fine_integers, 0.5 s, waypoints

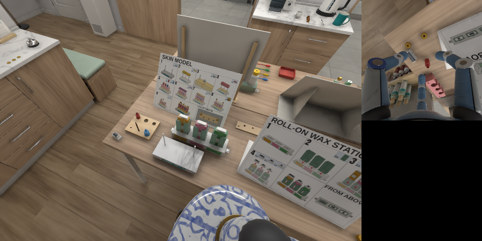R 291 -447 135, 0 1 -100, 86 51 0, 66, tips 0 -41 147, 35 20 147, -36 21 146. Base. Camera 6 180 731, 53 24 -81, 41 -91 0
29137,-44671,13509,-15519,-27286,-83,6565,0,-4078,14658,3504,2034,14684,-3564,2062,14631,0,0,0

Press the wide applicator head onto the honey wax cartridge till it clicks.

29494,-50864,6909,-15498,-27254,213,6630,0,-4114,14707,3524,2053,14689,-3594,2114,14650,2,-52,1
